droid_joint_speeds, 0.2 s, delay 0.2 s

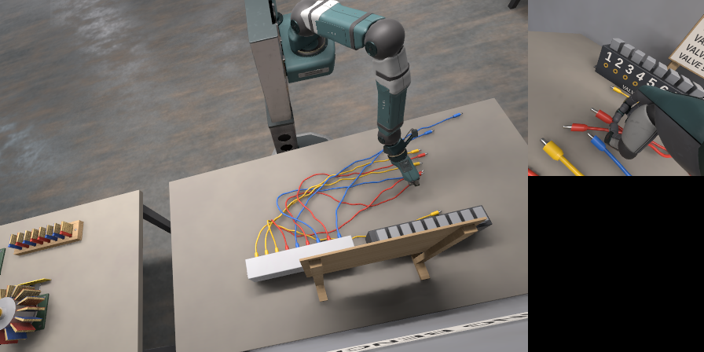R joints 60 66 103 -30 26, 364 -470 865, 28 4 -96, 17 -99 0, 0, tips 18 35 106, 19 51 108, 6 45 63. Torso joints 817. Base. Camera -51 -922 2004, -12 45 -89, 98 -10 -18

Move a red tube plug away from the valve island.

[-0.01, -0.10, 0.69, -0.58, -0.08, 1.00, 0.000, 0.008, -0.003, 0.001, -0.005, -0.005, 0.000, 0.000, 0.000, 0.000, 0.000, 0.000, 0.00]
